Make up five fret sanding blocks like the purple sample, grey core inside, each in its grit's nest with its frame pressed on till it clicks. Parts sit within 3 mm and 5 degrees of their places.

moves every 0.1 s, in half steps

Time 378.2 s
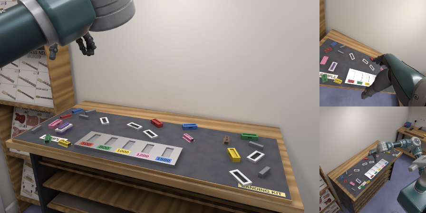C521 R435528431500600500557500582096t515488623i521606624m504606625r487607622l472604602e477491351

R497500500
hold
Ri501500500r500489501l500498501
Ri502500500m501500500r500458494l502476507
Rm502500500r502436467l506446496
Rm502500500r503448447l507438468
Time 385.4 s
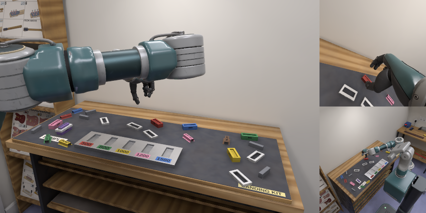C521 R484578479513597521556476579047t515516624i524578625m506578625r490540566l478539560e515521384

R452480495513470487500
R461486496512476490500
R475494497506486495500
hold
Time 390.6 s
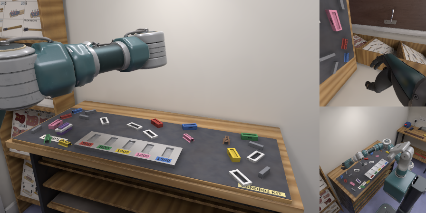C521 R415569504513564576401505512047t515516624i524578625m506578625r490540566l478539560e493521414

R480540457450520520500
R478532454450518517500
R474528452451516516500
R474522455456514515500e488500510
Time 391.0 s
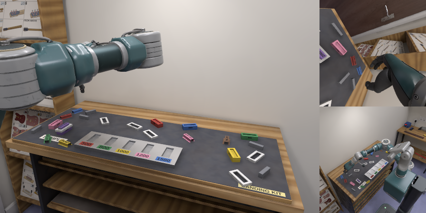C521 R411577494511588546403499525047t515516624i524578625m506578625r490540566l478539560e491521416

R475516456460512511500e488500510
R476510458465510510500e489500509
R477508459468508511500e492502506
R480506462471508508500e492504506
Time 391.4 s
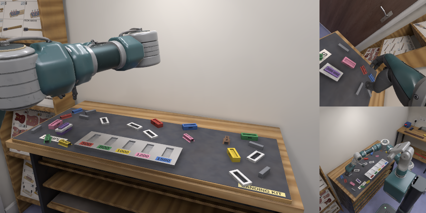C521 R406580484505598520405498533047t515516624i524578625m506578625r490540566l478539560e489521417

R482504468474506506500e491504508
R483502473478504508500e494502505
R485500479482504507500
R489498483487502503500
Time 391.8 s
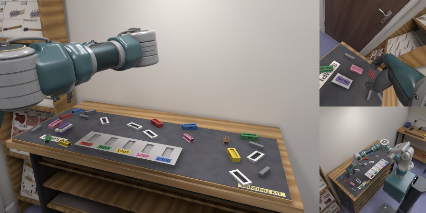C521 R403581478501600504407499536047t515516624i524578625m506578625r490540566l478539560e488521418

R491498489491502502500
R494500492
hold
hold
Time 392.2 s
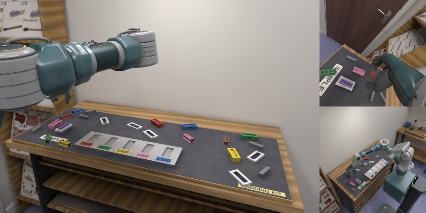C521 R402581477500600500407500537047t515516624i524578625m506578625r490540566l478539560e488521418

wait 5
R493510498500496500500
R486520499500492500500
R479536499499490498500
R474548500500486500500
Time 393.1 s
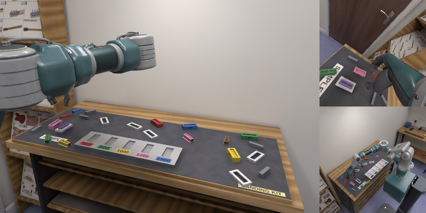C521 R400585477500600500406500533047t515516624i524578625m506578625r490540566l478539560e486524420

R473558499500484500500
R475556497502486499500e476536514
R479544496502490499500e480524511
R487528497500494500500
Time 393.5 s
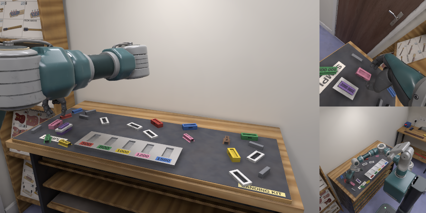C521 R395596476500600500403500524047t515516624i524578625m506578625r490540566l478539560e481532423

R493514498500496500500
hold
hold
hold
R493514498t500505500i500495500m500496500
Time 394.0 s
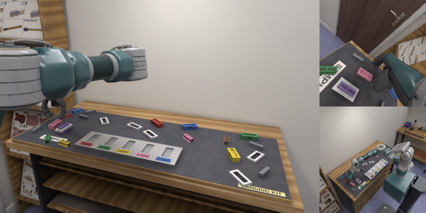C521 R395598476500600500402500522047t515516624i524578625m506578625r490540566l478539560e480533423

R489528499
R490534498i500495500m500496500
R494528499t500504500i500495500m500496500
R499518498t500503500i500495500m500496500
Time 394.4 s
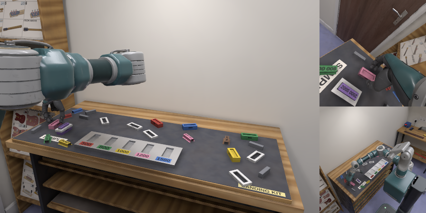C521 R393604476500600500402500522037t515521624i524572625m506573625r490540566l478539560e479537424

Rt500503500i500495500m500496500
Rt500504500i500495500m500496500
R496498498i500495500m500496500
Rt500504500i500495500m500496500
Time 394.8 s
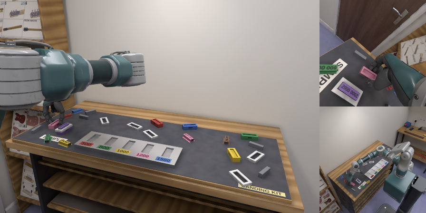C521 R394605476500600500402500522027t515525624i524565625m506568625r490540566l478539560e479537424

Rt500504500i500495500m500496500
Rt500499500i500499500m500496500
Rt500499500m500496501
R499494498m500496500
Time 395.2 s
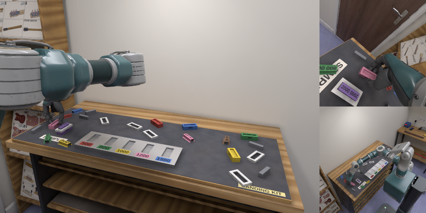C521 R393605476500600500402500522025t515524625i524564626m506564625r490540566l478539560e479537424

R499460498t500503500i500498500m501500500e504474502
R500430497t500508499i500496499m500499499r500500499l501500499e508456501
R511438491t500510498i499495499m500498499r500500497l501500497
R527472483t500507498m500496498
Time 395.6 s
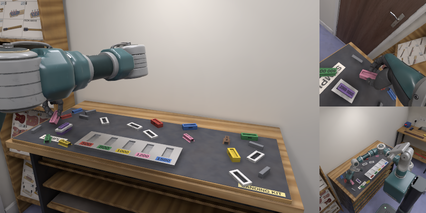C521 R394595476500600500402500522020t515527624i524560625m506565626r490540565l479540559e481531423

R551492474500502500500t500506499i499497500m500494498r500500497
R570498466r500500497l500500498
R584496458500502500500l500500498e570494443
R589496454499502498500t499506499i500499499m500494498r500500497l501500498
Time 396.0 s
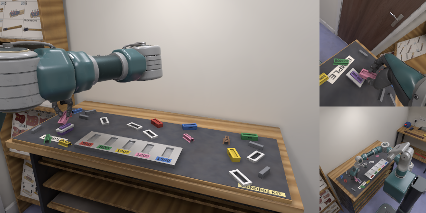C521 R408593469500600501403500523018t516528624i523557625m506564626r490540561l479540556e493530414

R589496454499504498500r500501497l501501498
R589500454
R590498453500502500500l500501498e561498420
R592496454500502500500
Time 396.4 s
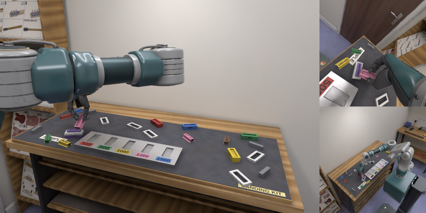C521 R428593460500600501403500525017t516528625i523556624m507564626r490541559l479541554e507530398

R590496455r500501499
R589500454497502500500
R590500455497504500500e536502417
R590500453t499505499e532494415
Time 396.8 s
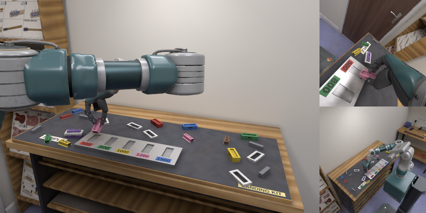C521 R447593450500600500404499527017t516528625i523557624m507564626r490542558l479541553e516530381

R590502453499502498500t499503499i501501501m499495499r500500501
R592502454499502498500l500500501
R590502455500504500500r500500502
R590502455m500496498l500499502
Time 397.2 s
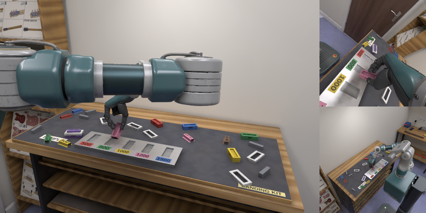C521 R467593441499600500404499529019t516527625i524558625m506563626r490542559l478541553e521530363

R590502455499502498500
R589504454499502498500
R580510459
R569518465500502500500
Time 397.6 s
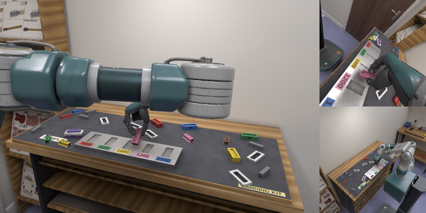C521 R485594432500600500405500531019t516527625i524558625m506563625r490542560l478540555e522530349

R548526477
R529528485499502498500
R512518493t500505499
Ri500499500
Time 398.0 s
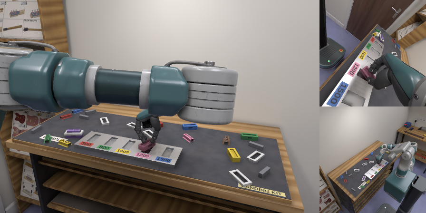C521 R493599428500600500405500532013t515531624i524558625m506560624r490542560l478540555e521530346

Rt500503500
Rt500503499i499498499m500499500
Rt500503499m500498500r500500499l500501499
Rt500504499i499497499m500498500l500501498
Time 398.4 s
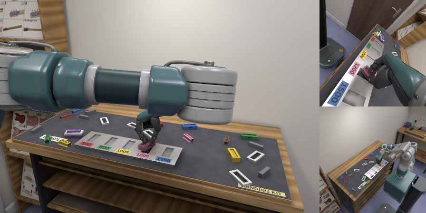C521 R493599428500600500405500532008t515534623i523556624m506559624r490542560l478540555e521531346

R496500498r500501498
Ri500499500
hold
R497494500t500496501i501505501m500504501r500499501l501500501
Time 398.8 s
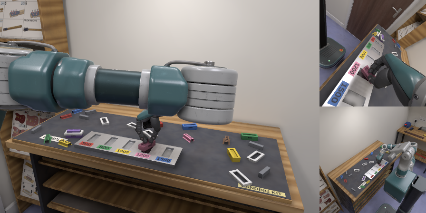C521 R493599428500600500405500532004t515537623i523554624m506557624r490542558l478541553e521531346

R497490500500502500500t500488502i501514502m500512502r499500503l500500503
R497488503500516500500t500483502i501519501m500516501r500498506l500498505
R498492504500530500500t500486501i500515500m500513500r500500504l500499504
R498494504500538500500m500507500r500500503l500500502
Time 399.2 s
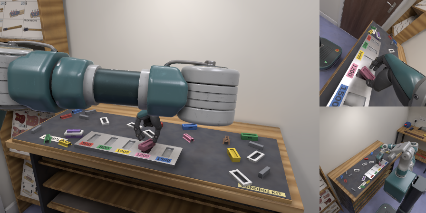C521 R493598429500600500411500545037t515521625i524573625m506573625r490541563l478539558e521530344

R498498504500538500500i500503500r500500502l501500502
R498498504502538499500
R498498504502536499500
R497498503500524500500r500499501
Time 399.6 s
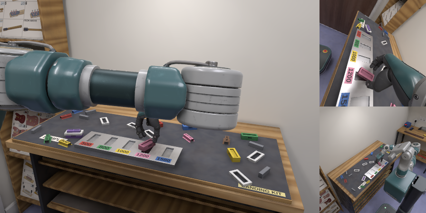C521 R494597430500600500425500567041t515519624i524575625m506574625r490541565l479539559e521529338

hold
hold
hold
R496508498502496499500
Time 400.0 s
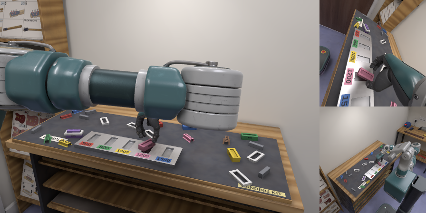C521 R494598430500600500426500568041t515519624i524575625m506574625r490540566l479539559e521529338

R494516499502492499500
R494520499
R497518500e503496507
R497510497
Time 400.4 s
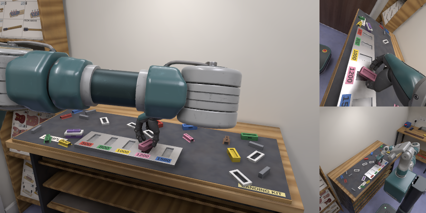C521 R493602430500600500424500565041t515519624i524575625m506574625r490540566l479539559e521530340

hold
hold
hold
Rt500503500i500497500m500497500
Rt500505500i500495500m500495500
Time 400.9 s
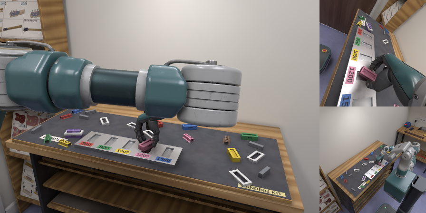C521 R493602430500600500424500565038t515520624i524573625m506573625r490540566l479539559e521529340

Rt500505500i500495500
Rt500505500i500495500m500495500
Rt500504500i500495500m500495500
Rt500504500i500495500m500495500
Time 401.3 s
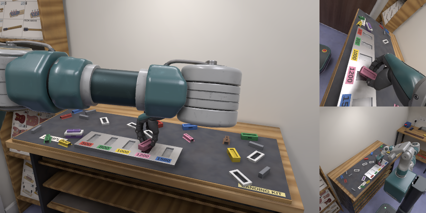C521 R493602430500600500424500565026t515526624i524567625m506567625r490540566l479539559e521529340

Rt500504500i500495500m500495500
Rt500505500i500495500m500495500
Rt500502499i500499499m500499499
Rt500507498i499498499m500498498r500500498l500500499
Rt500508498i499498499m500498498r500500497l500500497
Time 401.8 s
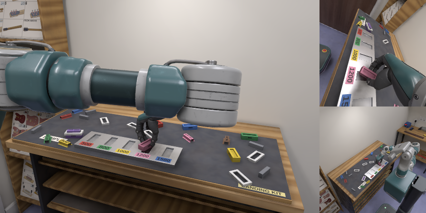C521 R493602430500600500424500565023t515526624i524565625m506565625r490540565l479539559e521529340

Ri499496499m500497499
Rm500496499r500500497
Rr500500497l501501498
Rl501501498
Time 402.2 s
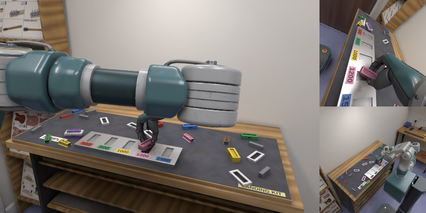C521 R493602430500600500424500565022t515527624i523565625m506565625r490540561l479540555e521529340

Rt501507498r500500497l500501498
R497492500
R497488500500498500500r500501498l500500498
R497488497500486500500
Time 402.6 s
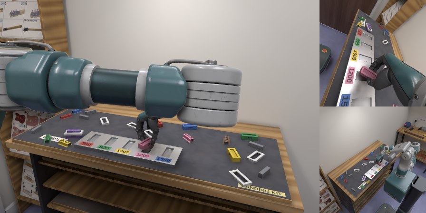C521 R493600430500600500423500564022t515527624i523565625m506565625r490541559l479540553e521529340

R498492494500472500500
R498496491500464500500r499501499l500501499
R498498494500464500500
R498498494500464500500
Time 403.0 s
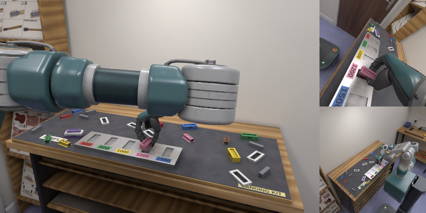C521 R493600429500600500410500543022t515527624i523565625m506565625r490542558l478541552e521529343

R497498493500468500500
R498498494500480500500
hold
hold
hold
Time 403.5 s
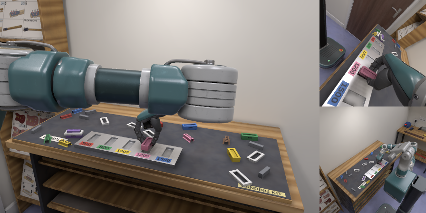C521 R493600428500600500405500532022t515527624i523565625m506565625r490542558l478541552e522530346

R499504498494500502500
R499508498488498504500
R499512498490498503500
R499512498496500501500
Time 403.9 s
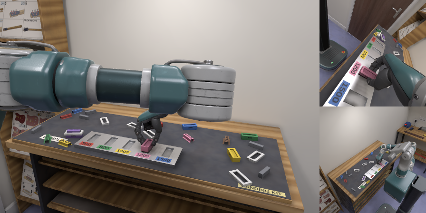C521 R494601428498600495405499531022t515527624i523565625m506565625r490542558l478541552e522531349

R498508501
R501504507
R498504504504500499500
R496504498507500497500
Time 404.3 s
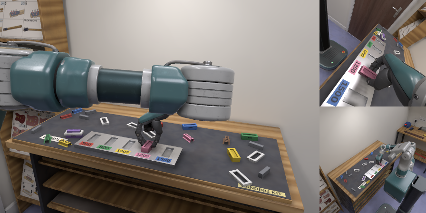C521 R494603429497600495405499531022t516527624i523565625m506564625r490542558l478541552e522531350

R496502495507500497500
hold
hold
hold
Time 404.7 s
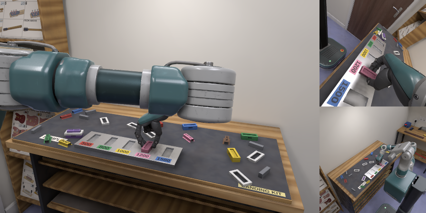C521 R494603428499600498405499531022t516527624i523565625m506564625r490542558l478541552e522531348

R499500498t500504500i500498500m500498500
R497500497t499500500i500500501m500499500
Rt500499500i500501500m500501500
R497498497t500498500i500501500m500502500
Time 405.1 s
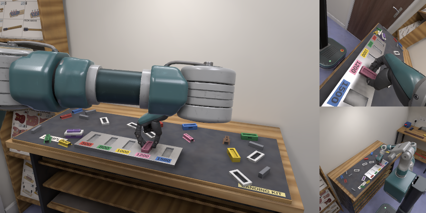C521 R494603428499600498405499531024t515526624i523565626m506565625r490542558l478541552e522531348

Rt500498500i500503500m500503500
R497494500t500497500i500503500m500503500
R497478500502500499500t500491500i500509500m500509500r500500502l500499502
R496464501503502497500i500509500m500510500r500500504
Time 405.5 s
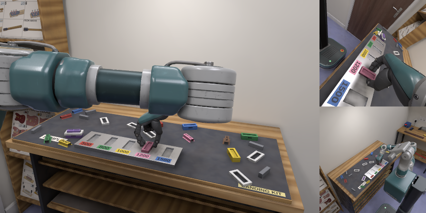C521 R494602428499600499405500531032t515523624i524570626m506570625r490542558l478541552e522531347

R481466505503510497500r500499503l501497504
R460478511502518499500r500500502l501498503
R434488520500528500500r500500502l501499503
R413492526500540500500r500500502e502492509
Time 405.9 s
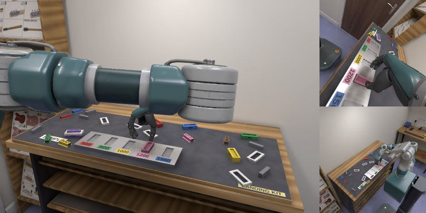C521 R487597431500600500410500543045t515517624i524576626m506577625r490541562l479539556e522530346

R397494532500548500500i500501500r500500502l500500502
R391494534502552499500r500500502l500500502
R393496533502550499500r500500502
R399498531501546502500
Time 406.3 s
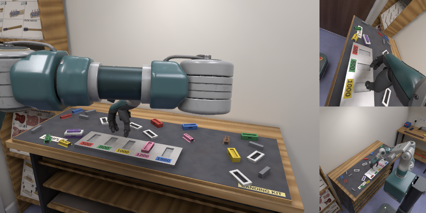C521 R466596438501600499430501571046t515516624i524577626m506578625r490541564l478539559e522529353

R400500529501544502500r500499501e493526568
R399500531501546502500r500499501e486544581
R394502531501550502500e474556598
R391502534503554500500l500500501e459552621
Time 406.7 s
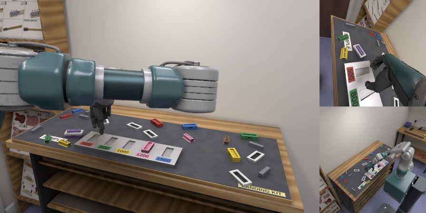C521 R445596444500600499456501590046t515516624i524577626m506578625r490540566l478539559e519536371

R394502534503552500500e444552628
R403502532502548499500e434548622
R422502524500538500500e436538598
R444502514500526500500e450526566
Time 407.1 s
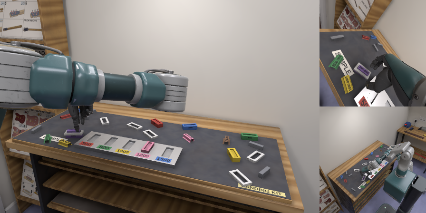C521 R425597451500600499488501599046t515516624i524577626m506578625r490540566l478539560e506546396

R469502507502514499500e472512535
R486500501502506499500
hold
hold
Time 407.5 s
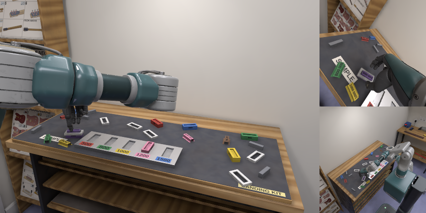C521 R422597452500600500495500600046t515516624i524577626m506578625r490540566l478539560e502548401

R498518501500500500500
R498534501
R499538498
R497528500
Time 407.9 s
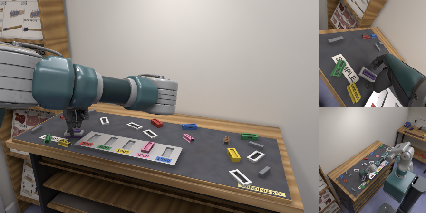C521 R422602452500600500495500600046t515516624i524577626m506578625r490540566l478539560e501551400

R499518498
hold
hold
R496498498
Rt500503500i500496500m500497500
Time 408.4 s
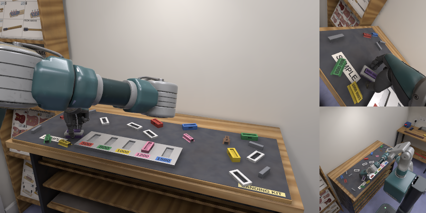C521 R422605452500600500495500600046t515516624i524577626m506578625r490540566l478539560e501552399

Rt500505500i500494500m500495500
Ri500494500m500495500
Rt499504500i500494500m500495500
Rt499504500i500493500m500495500
